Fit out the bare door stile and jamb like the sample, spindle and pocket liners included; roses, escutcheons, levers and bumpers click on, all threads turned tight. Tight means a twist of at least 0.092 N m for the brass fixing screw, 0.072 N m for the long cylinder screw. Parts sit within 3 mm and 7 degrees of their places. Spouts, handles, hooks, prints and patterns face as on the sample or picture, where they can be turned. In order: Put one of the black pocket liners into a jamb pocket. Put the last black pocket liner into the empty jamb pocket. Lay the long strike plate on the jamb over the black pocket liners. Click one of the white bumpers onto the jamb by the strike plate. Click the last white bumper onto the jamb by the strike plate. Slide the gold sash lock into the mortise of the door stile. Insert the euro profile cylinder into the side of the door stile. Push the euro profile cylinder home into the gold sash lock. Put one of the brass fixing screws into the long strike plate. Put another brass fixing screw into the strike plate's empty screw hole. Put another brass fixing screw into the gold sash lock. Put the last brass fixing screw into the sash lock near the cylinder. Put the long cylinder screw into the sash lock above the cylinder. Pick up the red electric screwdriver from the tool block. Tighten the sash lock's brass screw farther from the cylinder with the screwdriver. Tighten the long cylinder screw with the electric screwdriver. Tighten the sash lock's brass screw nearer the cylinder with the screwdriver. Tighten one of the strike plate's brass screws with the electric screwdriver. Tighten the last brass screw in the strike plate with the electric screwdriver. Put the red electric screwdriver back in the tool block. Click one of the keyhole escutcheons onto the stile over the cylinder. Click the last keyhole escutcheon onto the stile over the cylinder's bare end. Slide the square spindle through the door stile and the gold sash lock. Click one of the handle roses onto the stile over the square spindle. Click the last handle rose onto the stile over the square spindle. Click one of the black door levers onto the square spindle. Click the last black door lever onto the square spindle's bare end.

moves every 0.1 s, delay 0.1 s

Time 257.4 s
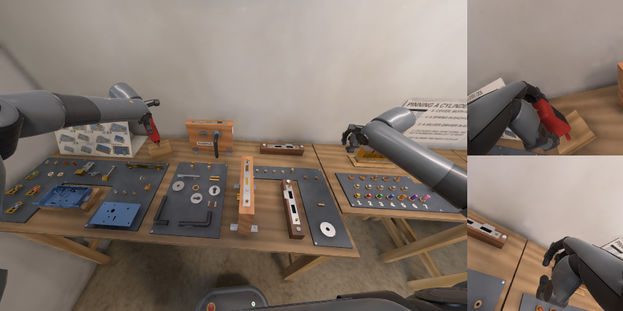C545 R623612375500600499532500595008t518529608i525563609m506544575r487540566e626568262 L402608405500600499542499409059t517491624i527415625m506415625r487460567e409531297

L500506500
L500503500
L500502500
hold
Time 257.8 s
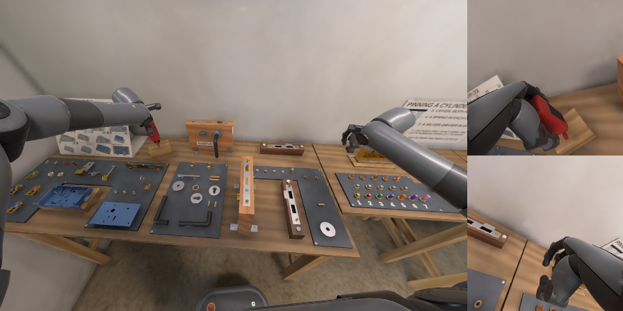C545 R623612375500600499532500595008t518529608i525563609m506544575r487540566e626568262 L402611406500600500543500409059t517491624i527415625m506415625r487460567e409533297

hold
Lt500497500i500503500m500503500
Lt500494500i500505500m500505500
Lm500505500
Lt500495500i500505500m500505500
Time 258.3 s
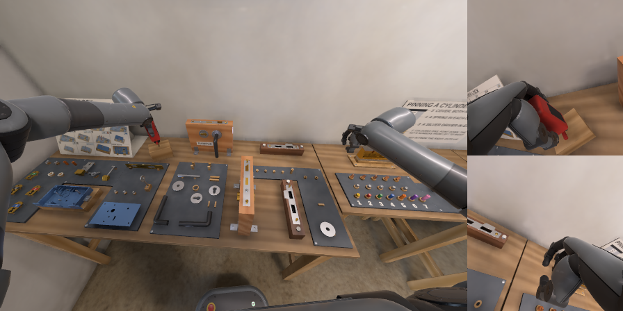C545 R623612375500600499532500595008t518529608i525563609m506544575r487540566e626568262 L402611406500600500542500409053t517488624i527419625m506419625r487460567e409533297

Lt500496500i500505500m500505500
Lt500496500i500505500m500505500
Lt500496500i500505500m500505500
Lt500496500i500505500m500505500
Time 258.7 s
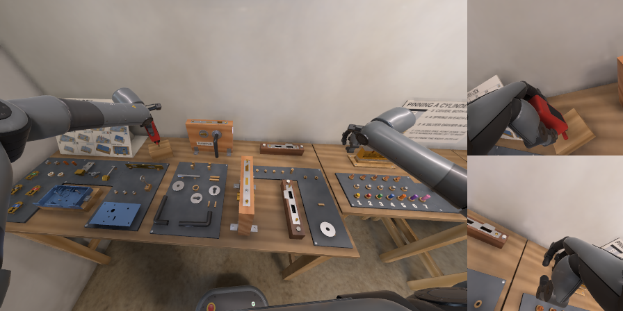C545 R623612375500600499532500595008t518529608i525563609m506544575r487540566e626568262 L402611406500600500542500409042t517483624i526424625m506424625r487460567e409533297

Lt500496500i500505500m500500499
L500500499t500492499i500504499m500504499r500500499
Lt502473493i499512497m500513496r500500497
Lt504457483i498521493m500521492
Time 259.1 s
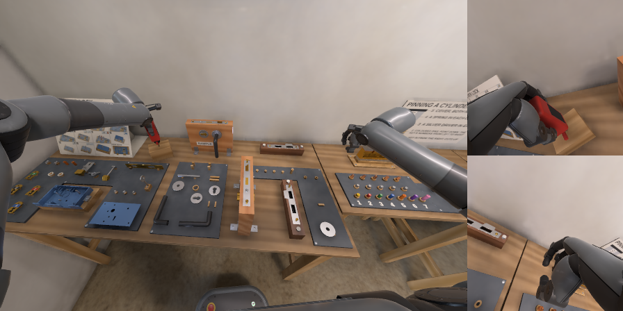C545 R623612375500600499532500595008t518529608i525563609m506544575r487540566e625568262 L402611406500600500542500409038t517481624i526427625m506426624r487460567e409533297

Lt506454480i498524493m500523491r500500497
Lt506453479i498526492m500525490r500500497
Lr500500497
Lr500500497
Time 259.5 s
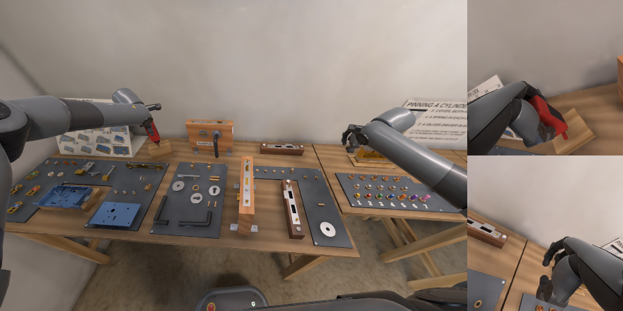C545 R623612375500600499532500595008t518529608i525563609m506544575r487540566e626568262 L402611406500600500542500409035t516479623i526427624m506427624r487460563e409533297

Lr500500497
L499498500
L499492500t507454479r500499497
L500483500
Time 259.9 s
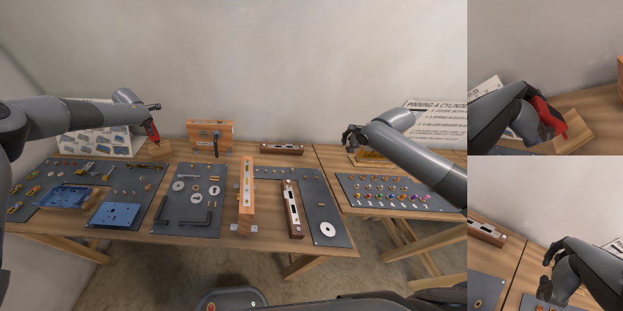C545 R623612375500600499532500595008t518529608i525563609m506544575r487540566e626568262 L402611405500600499542499409035t516479623i526427624m506427624r487460559e409533297

L501475500
L501470499r500499499
L500469499500501501500e501486496
L501471499
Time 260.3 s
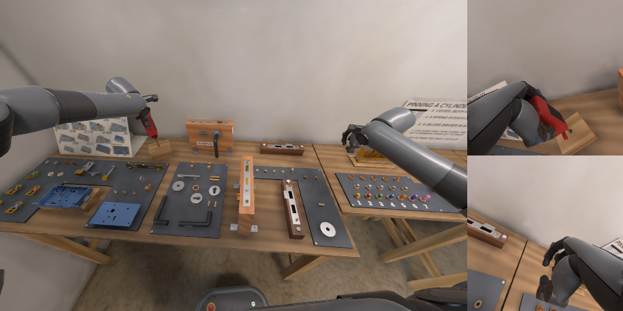C545 R623612375500600499532501595008t518529608i525563609m506544575r487540566e626568262 L403601406500600500542499409035t516479623i526427624m506427624r487458557e408529296

L504473498
L511474495
L524479487
L537482480e498477488
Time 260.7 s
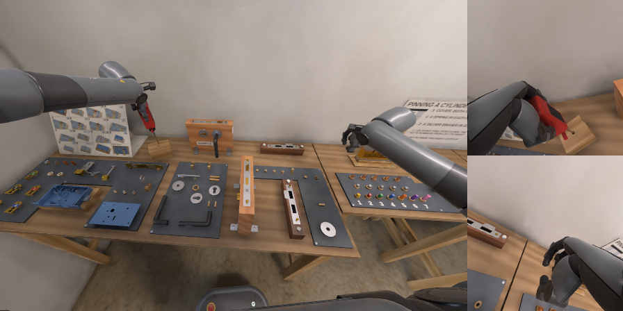C545 R623611375500600499532501595008t518529608i525563609m506544575r487540566e626567261 L406590404500600500542500409035t516479623i526427624m506427624r487458557e408523293

L545484477e500476488
L547484476e502478489
L548485476e504481491
L547485476e505483492
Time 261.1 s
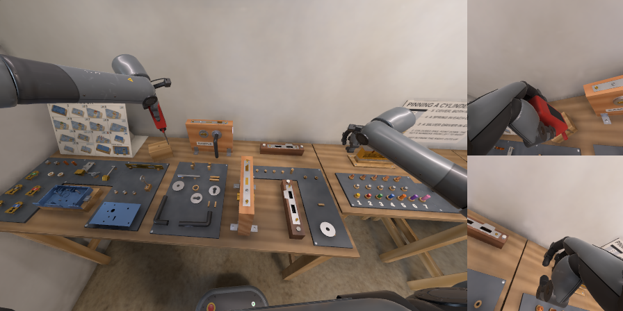C545 R623612375500600499532501595008t518529608i525563609m506544575r487540566e625567262 L424584395500600500542500409035t516479623i526427624m506427624r487458557e407514288

L547484476e507484494
L547484476e509485495
L548484476e511485497
L548485476e513486498
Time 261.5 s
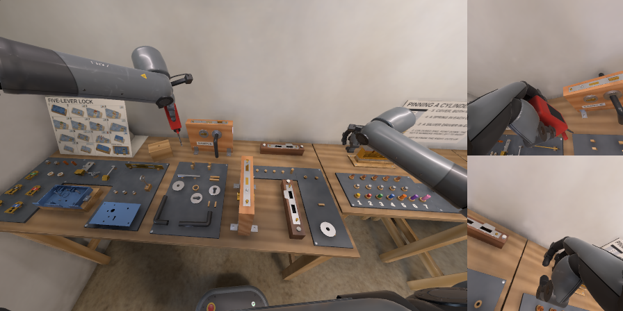C545 R623611375500600499532501595008t518529608i525563609m506544575r487540566e626567262 L445578385500600500542500409035t516479623i526427624m506427624r487458557e410507285

L547485476e515486499
L546485477t508454479r500499499e517486499
L547484477e519486500
L547484476e521487500
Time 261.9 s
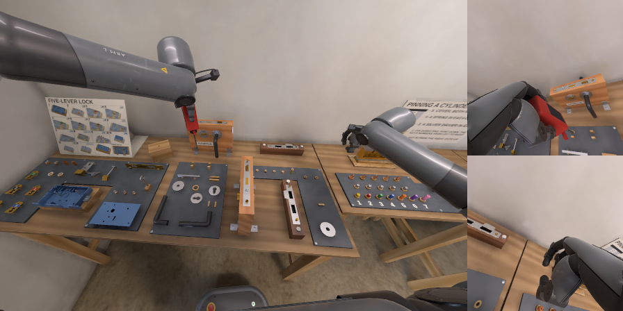C545 R623612375500600499532501595008t518529608i525563609m506544575r487540566e626568262 L465572375500600500542500409035t517479623i526427624m506427624r486457557e416501284

L547484476e522488500
L547484476e524489500
L547484476e526489500
L547484476e527490500
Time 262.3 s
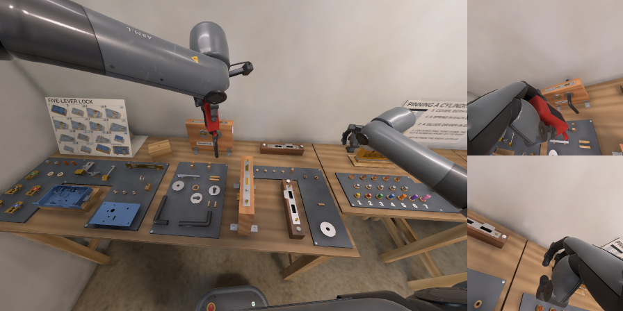C545 R623611375500600499532501595008t518529608i525563609m506544575r487540566e625567262 L485565365500600499542500409035t518479623i526427624m506427624r486457556e426495284

L547484476e528491500
L546485477e529492499
L542487478e528493499
L536489482e524495499
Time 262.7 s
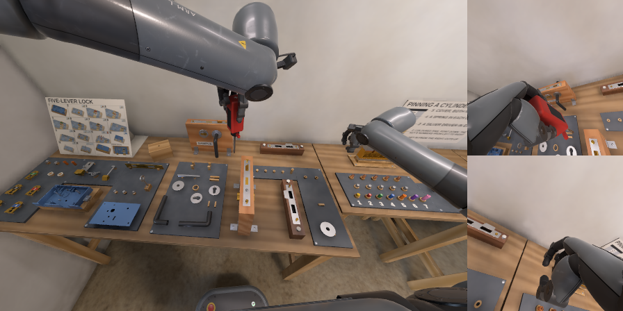C545 R623611375500600499532500595008t518529608i525563609m506544575r487540566e625567262 L505559355500600499542499409035t518479623i526427624m506427624r486457556e438491284

L523496488
L510503494
L503505498
L500503499
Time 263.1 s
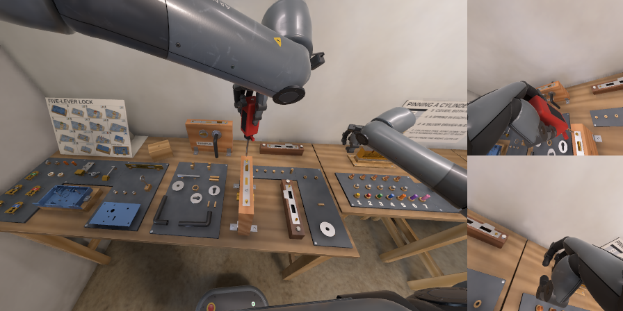C545 R623612375500600499532500595008t518529608i525563609m506544575r487540566e625568262 L514559350500600499542499409035t518479624i526427624m506427624r486457556e445490285

hold
L500500499
hold
L500499500
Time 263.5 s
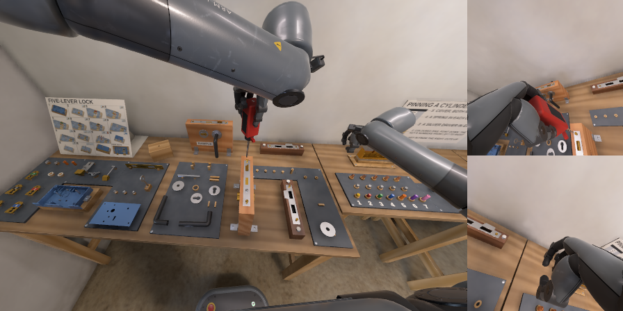C545 R623612375500600499532500595008t518529608i525563609m506544575r487540566e625568262 L514560350500600499542499409035t518479624i526427624m506427624r486457556e446491285

hold
hold
hold
L500502500
L501504501499500499500
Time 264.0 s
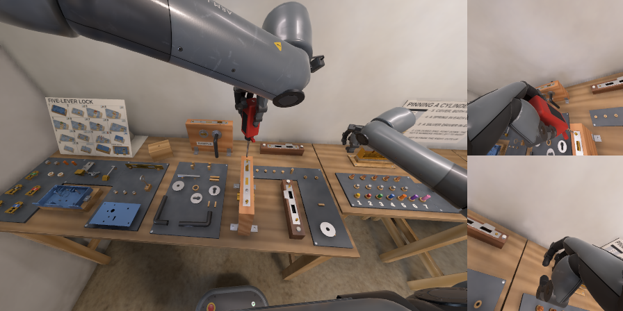C545 R623612375500600499532501595008t518529608i525563609m506544575r487540566e625568262 L514560350500600499542499409035t518479624i526427624m506427624r486457556e446491285

L501504501
hold
hold
hold
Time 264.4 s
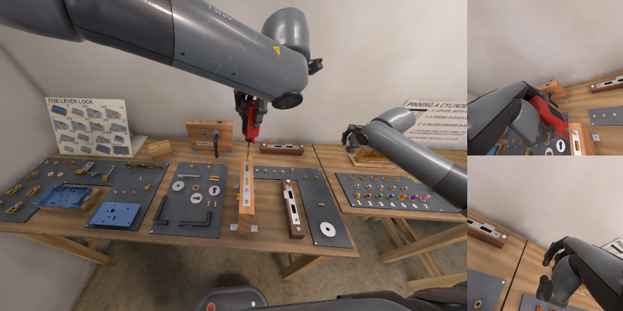C545 R623612375500600499532501595008t518529608i525563609m506544575r487540566e625568261 L515562351501600498542498409035t518479624i526427624m506427624r486457556e446492286

hold
L500499500
L500500500
L500503500
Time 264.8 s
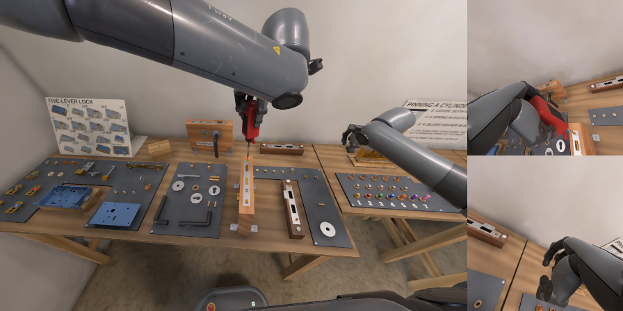C545 R623612375500600499532500595008t518529608i525563609m506544575r487540566e625568262 L515562351501600498542498409035t518479624i526427624m506427624r486457556e446492286

L500505500
L499506499500501500500
L499506499
L499507499
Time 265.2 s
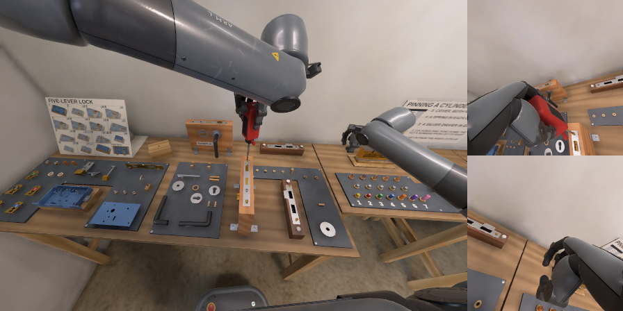C545 R623612375500600499532500595008t518529608i525563609m506544575r487540566e625568262 L515563351501600498542498409035t518479623i526427625m506427624r486457556e446492286

hold
L500506501499501501500
L500506501
L499507500499501500500
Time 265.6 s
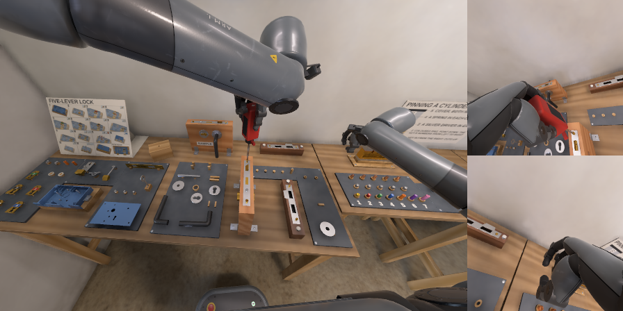C545 R623611375500600500532500595008t518529608i525563609m506544575r487540566e626568262 L515564351501600499540498409035t518479623i526427625m506427624r486457556e446492287

Lt505454479
L499506500
hold
L500506501500501500500
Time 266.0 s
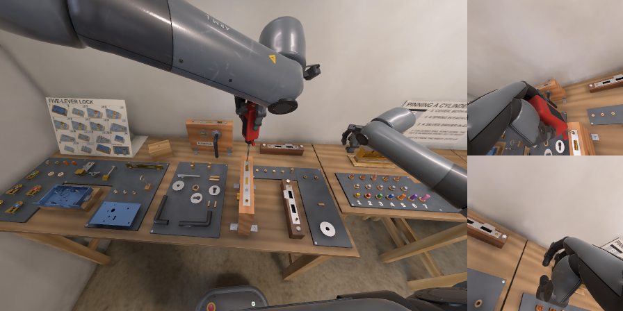C545 R623611375500600500532500595008t518529608i525563609m506544575r487540566e626568262 L515564351501600498540498408035t517479623i526427624m506427624r486457556e446493287

hold
L499506500499501501500
hold
L499506500499501500500
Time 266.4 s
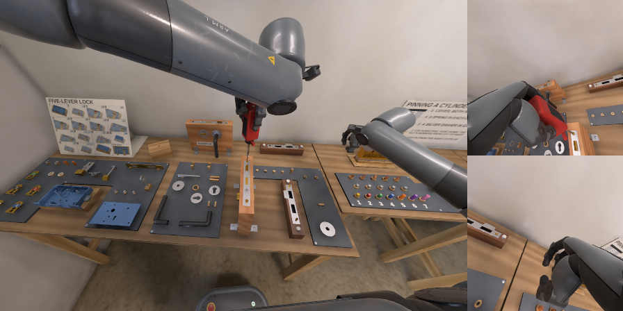C545 R623611375500600499532500595008t518529608i525563609m506544575r487540566e625568262 L515564351501600498538498408035t517479623i526427624m506427624r486457556e445493287

L499507500
hold
hold
L499506500500501500500
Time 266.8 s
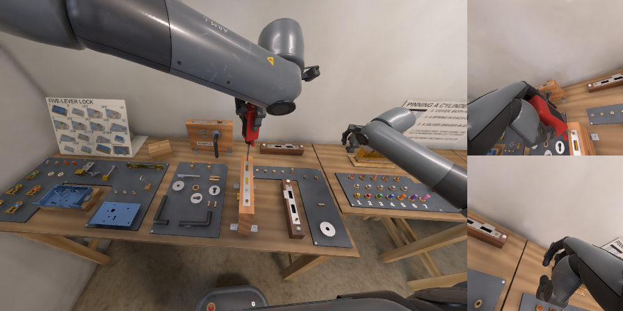C545 R623611375500600499532500595008t518529608i525563609m506544575r487540566e626568262 L515564351501600498538498407035t517479623i526427624m506427624r486457556e445493287

hold
L499506500499501500500
hold
L499506501499501501500
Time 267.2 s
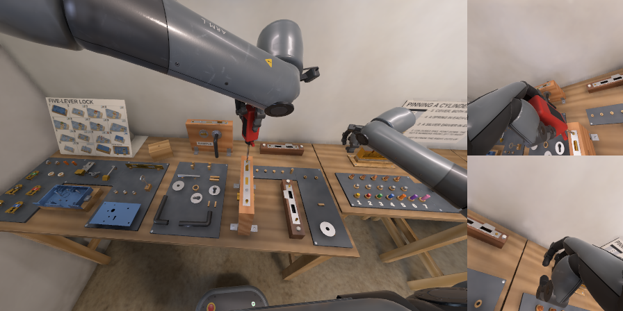C545 R623611375500600499532500595008t518529608i525563609m506544575r487540566e625568262 L515565351501600499537498407035t517479623i526427624m506427624r486457556e444493287

hold
L499507500
hold
L499506500499501500500
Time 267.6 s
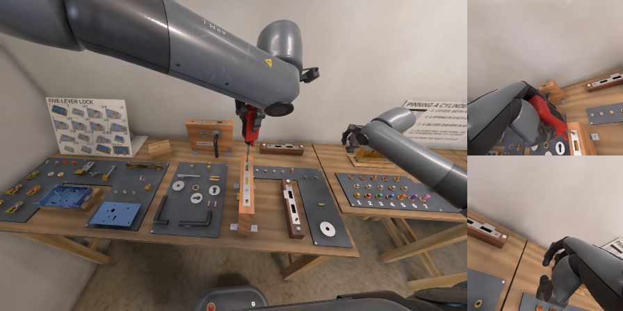C545 R623611375500600499532500595008t518529608i525563609m506544575r487540566e625568262 L515565351500600498536498407035t517479623i526427624m506427624r486457556e444493287

hold
L499507500500501500500
hold
hold
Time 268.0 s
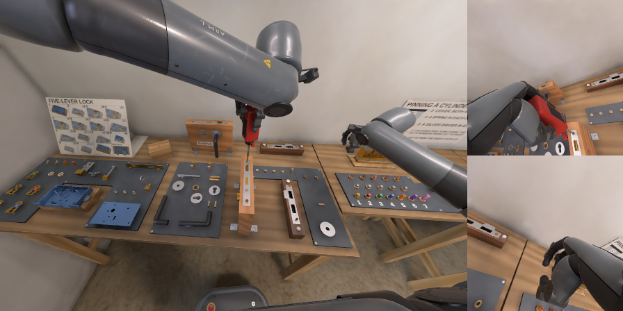C545 R623611375500600499532500595008t518529608i525563609m506544575r487540566e626568262 L515565351501600498534498406035t517479623i526427624m506427624r486457556e444493287

L499506501499501500500
L499507501
hold
hold
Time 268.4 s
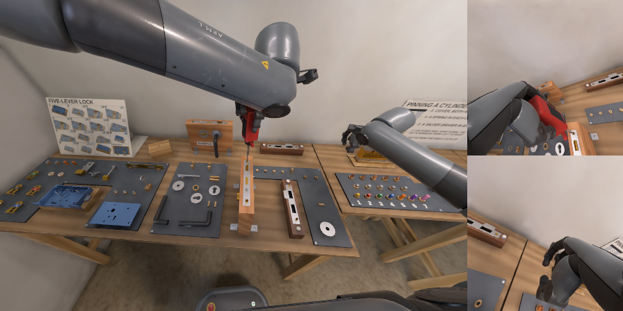C545 R623611375500600499532500595008t518529608i525563609m506544575r487540566e625568262 L515565351501600498533498406035t517479623i526427624m506427624r486457556e443493288

L500506500499501501500
L500506500
L500507500500501500500
L499507500500501500500t507453479m500524491
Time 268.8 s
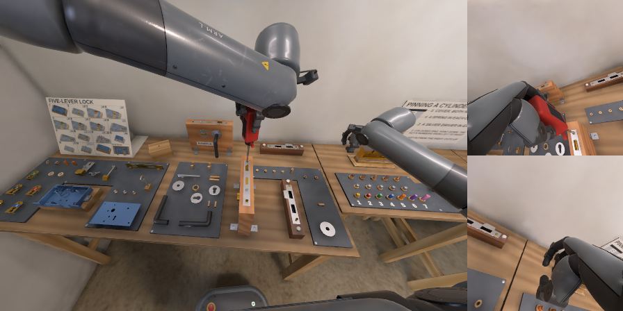C545 R623611375500600499532500595008t518529608i525563609m506544575r487540566e625568262 L515566351500600498533498406035t517479623i526427624m506427624r486457556e444493288

hold
hold
L499506501499501500500
hold
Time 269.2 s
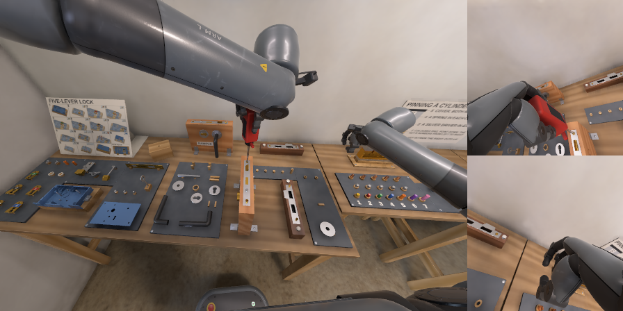C545 R623611375500600500532500595008t518529608i525563609m506544575r487540566e626568262 L515566351501600499532499405035t517479623i526427624m506427624r486457556e443493288

L499506500
L499507500
L500506500500501501500
hold
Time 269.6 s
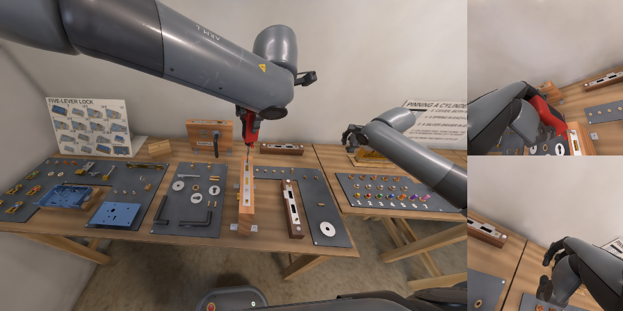C545 R623611375500600499532500595008t518529608i525563609m506544575r487540566e626568262 L515566351501600498531498405035t517479623i526427625m506427624r486457556e443494288

L500506500499501500500
L500507500499501500500
hold
L500500501500500500500
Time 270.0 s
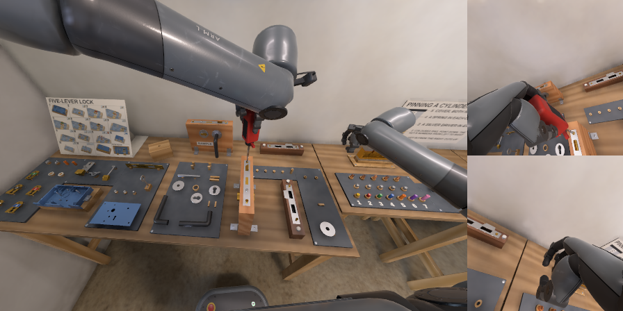C545 R623611375500600500532500595008t518529608i525563609m506544575r487540566e626568262 L515566351501600498531498405035t521479624i526427625m506429624r486457556e443494288

Lt499453478m500520492
L502500502
hold
Lt494452478m500517493
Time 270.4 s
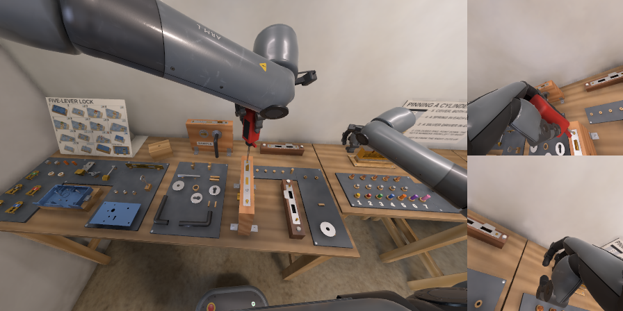C545 R623611375500600499532500595008t518529608i525563609m506544575r487540566e626568262 L514566351501600498533498406034t526480624i526427625m506432624r486457556e443494288

L501500501500502500500
L501500501500497500500
L501500500500491500500t493452478
L501500500501488500500
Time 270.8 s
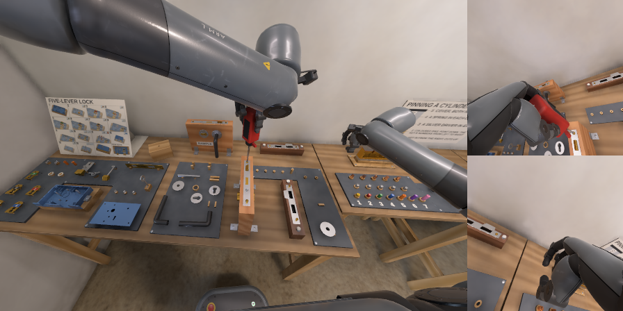C545 R623611375500600499532500595008t518529608i525563609m506544575r487540566e626568262 L515566351501600498538498407034t524480624i526427625m506431624r486457556e444494288

L500500500501487500500t495453478m500520492
L499500500500492500500
Lm500523491
hold
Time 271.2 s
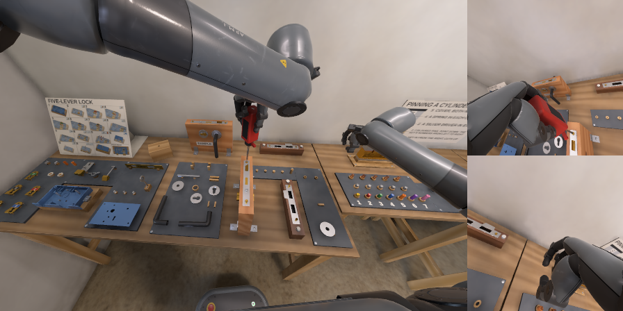C545 R623612375500600499532500595008t518529608i525563609m506544575r487540566e625568262 L515566351501600498552498415035t517479623i526427625m506428625r486457556e449494288

hold
hold
hold
L499500499500497499500
L499500499500492499500
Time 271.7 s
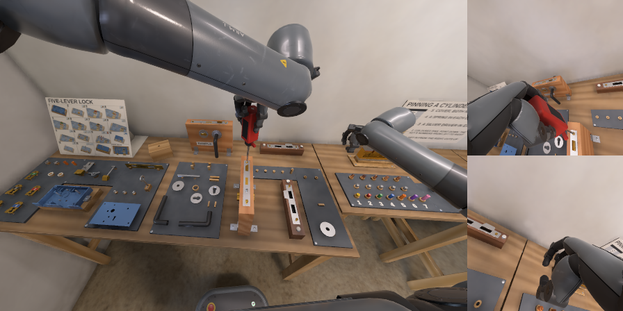C545 R623612375500600499532500595008t518529608i525563609m506544575r487540566e625568262 L515566351500600498552498415035t516479623i526427625m506428625r486457556e449494288

L500500500500490500500
L500500500500491500500e511500499
L500500499500494500500t507454480m500525490
hold
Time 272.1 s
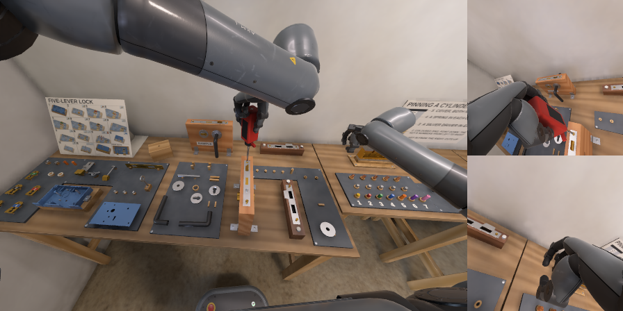C545 R623612375500600499532501595008t518529608i525563609m506544575r487540566e625568262 L515566351501600499564498423035t512479623i526428625m506427625r486457556e453494288

hold
hold
L499494500t509453479i498524492
L500487498
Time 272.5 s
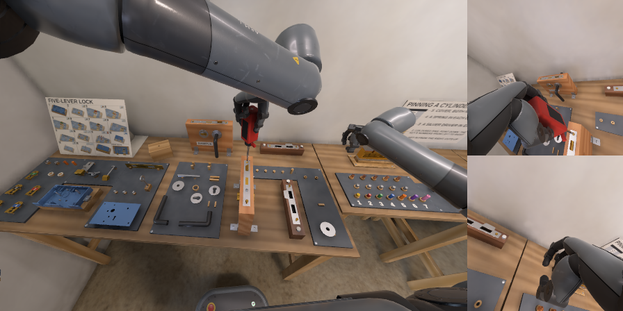C545 R623611375500600499532500595008t518529608i525563609m506544575r487540566e626568262 L515566351501600499565499424035t512479623i526428625m506427625r486457556e454494288

L499482492499500500500
L498482483
L497488470499500500500t510453479
L496493459e488485483
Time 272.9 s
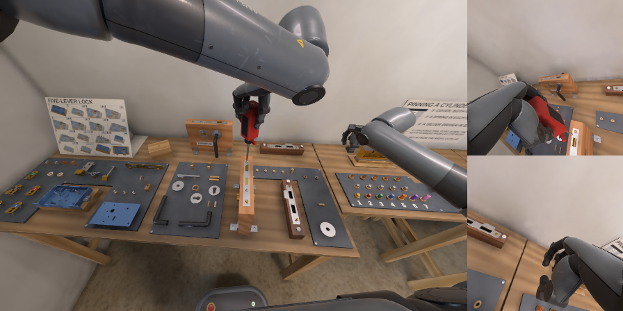C545 R623612375500600499532501595008t518529608i525563609m506544575r487540566e625567261 L514561349501600498565498424035t512479623i526428625m506427625r486457556e452492285

L496496454e487484481
L497496454e488486482
L497498459499500500500e490489484
L497500467e493492487
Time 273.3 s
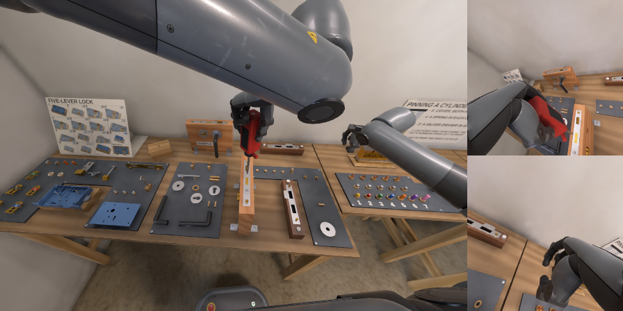C545 R623611375500600499532501595008t518529608i525563609m506544575r487540566e625568262 L513558330502600498565498424035t513479623i526428625m506427625r486457556e447485278

L498504480t510453479e496496494
L499507491e499499499
L500506497e501500501
L500503499
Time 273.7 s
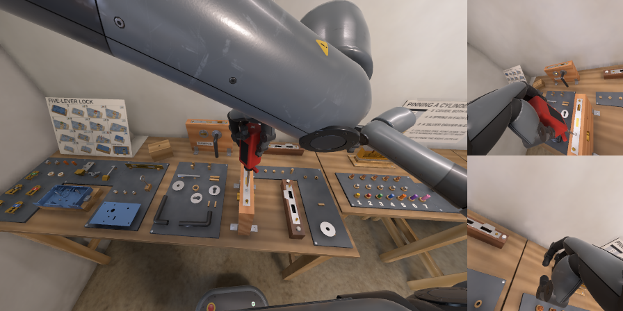C545 R623611375500600499532500595008t518529608i525563609m506544575r487540566e626567262 L512560320502600497565497424035t515479623i526428625m506427625r486457556e445483275

hold
hold
L500499500
hold
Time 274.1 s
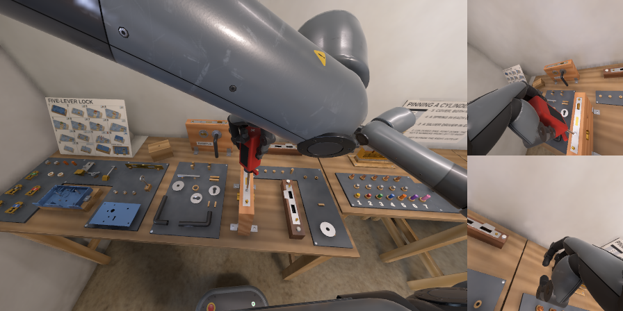C545 R623612375500600499532500595008t518529608i525563609m506544575r487540566e625568262 L512561320502600497565497424035t515479623i526428625m506427625r486457556e445483275

Lt510453479i498525492
hold
hold
L500501499501500500500
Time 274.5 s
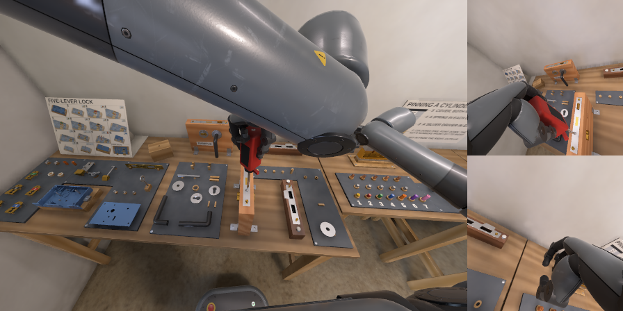C545 R623612375500600499532501595008t518529608i525563609m506544575r487540566e625568262 L512561320502600497565497424035t518480623i526428625m506428625r486457556e445484275

L500503500
L501504500501500501500
L501503500501500501500
L501501500t505452478
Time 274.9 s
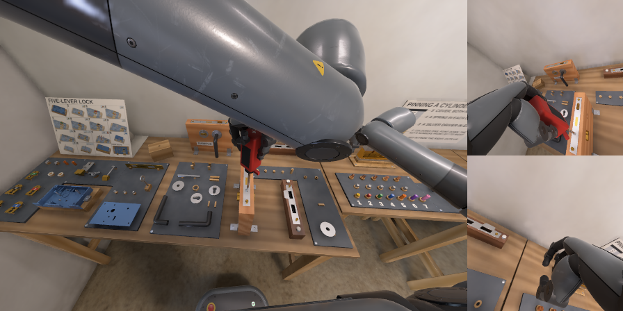C545 R623612375500600499532500595008t518529608i525563609m506544575r487540566e626568262 L513563320501600498565498424035t519480624i526428625m506429625r486457556e446484276

L500500500
hold
hold
hold
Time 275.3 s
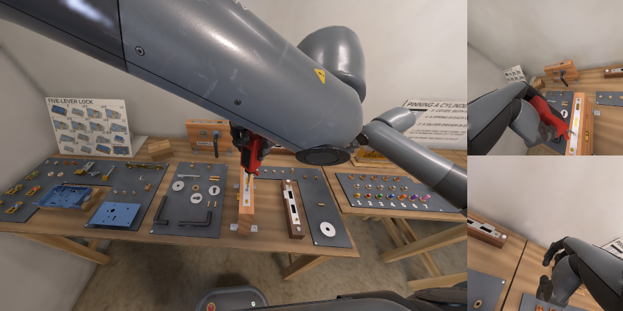C545 R623612375500600499532500595008t518529608i525563609m506544575r487540566e625568262 L513563320501600499565499424035t519480624i526428625m506429625r486457556e447484276

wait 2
L499499499
hold
L499499499
Lt504452478
hold
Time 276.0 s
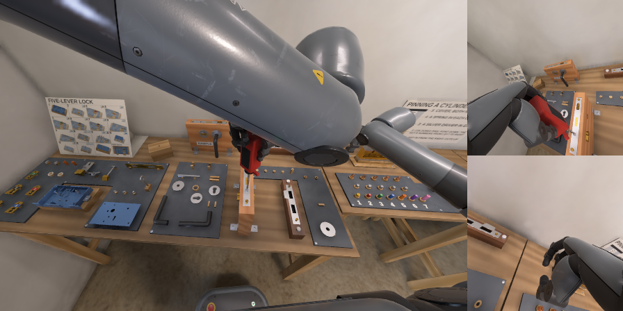C545 R623612375500600499532500595008t518529608i525563609m506544575r487540566e625568262 L512564320501600499565499424035t519480624i526428625m506429625r486457556e447484276

hold
L500501499
L500504499500501500500
L499506500
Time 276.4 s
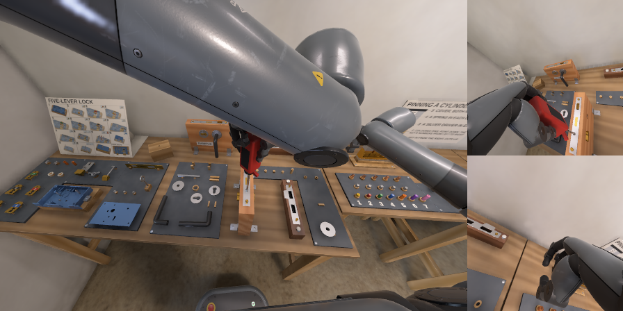C545 R623612375500600499532500595008t518529608i525563609m506544575r487540566e625568262 L513564320501600499565499424035t516480623i526428625m506428625r486457556e447484276

L499507500
hold
L499507500499501501500
L499506500
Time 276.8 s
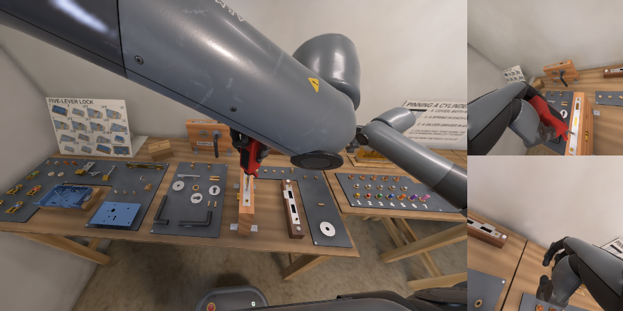C545 R623611375500600500532500595008t518529608i525563609m506544575r487540566e626568262 L513565320501600499564499423035t516480623i526428625m506428625r486457556e447484277

L500506500499501500500
hold
L499506500500501500500
hold
